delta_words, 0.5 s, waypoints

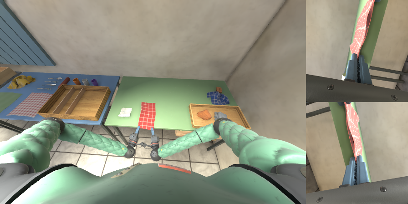R -6 864 360, -15 6 99, 0 -100 6, 2. L -126 862 373, 26 5 96, 0 100 -5, 2. Base. Head 0 52. Camera 1668, 0 79 61, 100 0 0

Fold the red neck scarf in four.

R up 20 away 7 tipnear 10 tipleft 1 close 2 L right 1 up 13 away 5 tipnear 11 tipleft 1 close 2 B500500500 E501500
